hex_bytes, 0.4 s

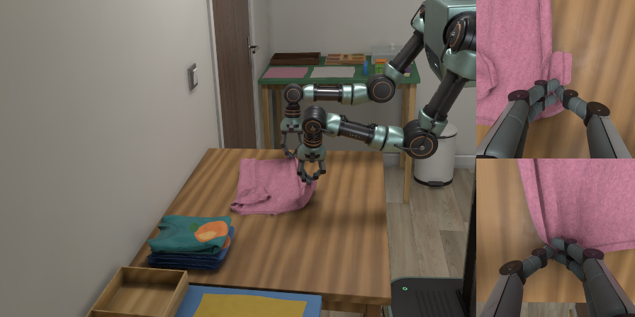R 151 826 1932, -6 99 -13, -99 -5 10, 0, tips 0 -10 146, 12 2 147, -12 4 146. L 185 787 1628, -3 96 28, 99 6 -9, 0, tips 0 8 146, 12 -3 148, -12 -4 146. Base. Camera 861, -3 39 92, 100 7 0

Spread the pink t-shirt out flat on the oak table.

81385E7A2800800800FED80080080080080080080080080084F6706E78317FC7FDFF4800800800800800800800800800800800800
